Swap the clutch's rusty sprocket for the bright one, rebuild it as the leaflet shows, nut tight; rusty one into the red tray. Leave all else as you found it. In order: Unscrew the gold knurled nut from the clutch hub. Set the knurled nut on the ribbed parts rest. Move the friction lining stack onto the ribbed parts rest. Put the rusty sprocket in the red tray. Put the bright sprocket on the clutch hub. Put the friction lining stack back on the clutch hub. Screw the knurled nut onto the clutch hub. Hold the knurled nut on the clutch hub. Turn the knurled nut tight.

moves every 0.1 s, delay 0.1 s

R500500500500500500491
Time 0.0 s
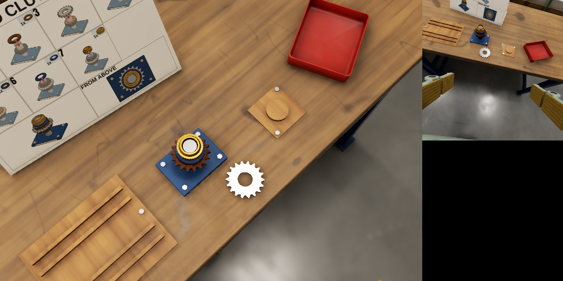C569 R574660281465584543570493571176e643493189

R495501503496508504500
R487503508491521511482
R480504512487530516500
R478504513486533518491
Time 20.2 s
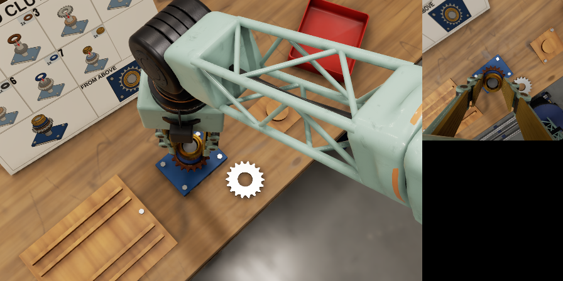C569 R492701330500600500600500500049e566562257

R500500499500459500500
R500500499500465500510
R499500499500480500508
hold
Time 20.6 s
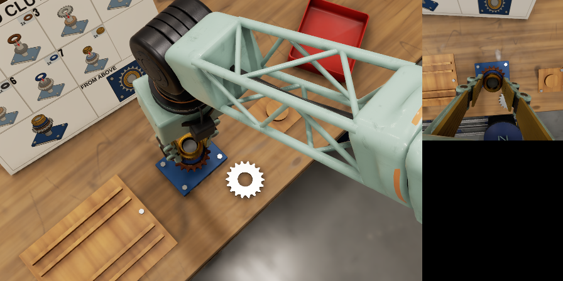C569 R492701330500600500585500553049e566561257

hold
R501500501500506500500
R500500501499521500500
R500500500499535500500
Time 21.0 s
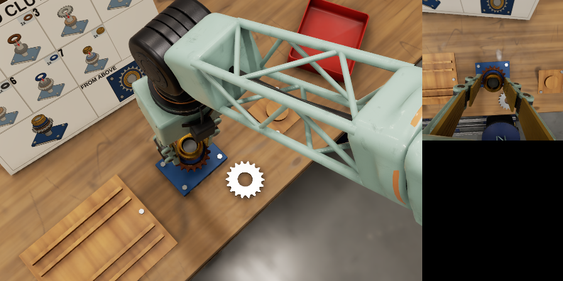C569 R491701330500600500588500548057e566561256

R500500500500540500500
R501500499500541500500
R500500500500541500500
R500500500500540500500
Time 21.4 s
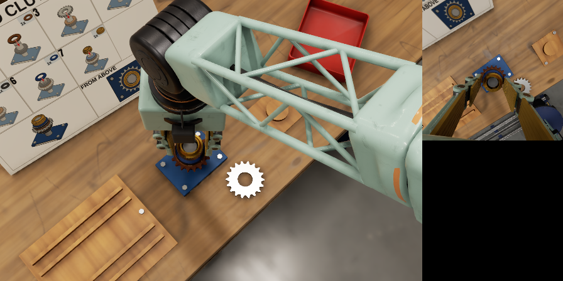C569 R492701330500600500599500490057e566561257

R500500500500540500500
R500500500500541500500
R500500500500541500500
R500500500500540500500
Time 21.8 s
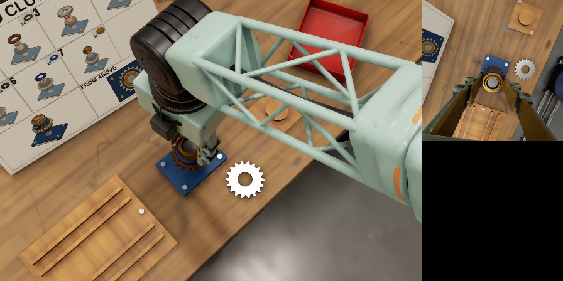C569 R491701330500600500575500434057e566561257

R500499500500540500500
R499500500500540500500
R500500500500541500500
R500500500500541500500
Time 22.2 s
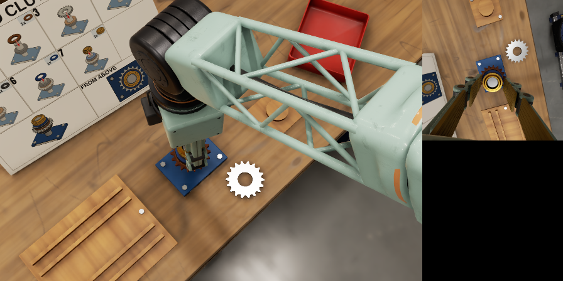C569 R491701330500600500524500403057e566561257

R500500500499540500500
R500500500499540500500
R500501500500541500500
R500500500500541500500
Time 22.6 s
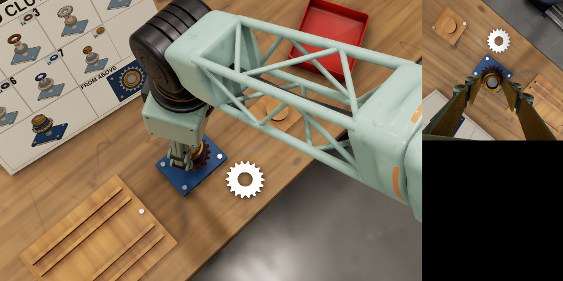C569 R491701330500600500463500407057e566562257

R500499500500540500500
R500500500500540500500
R500500500500540500500
R500500500500540500500
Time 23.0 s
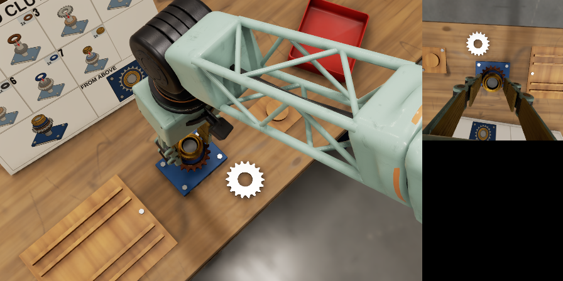C569 R491701330500600500416500446057e566561257

R500500500500541500500
R500500500500541500500
R500500500500540500500
R500500500500540500500
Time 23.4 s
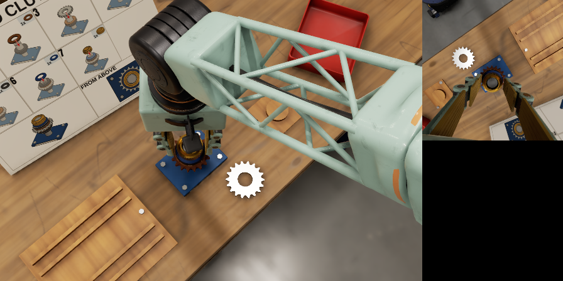C569 R491701330500600500400500505057e566561257

R500500500500541500500
R500500500500541500500
R500500500500540500500
R500500500500540501500
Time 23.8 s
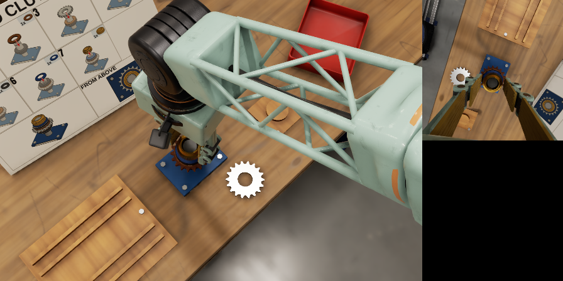C569 R491701330500600500421500562057e566562257

R500500500500540501500
R500500500500541500500
R499500500499541500500
R500500500499540500500
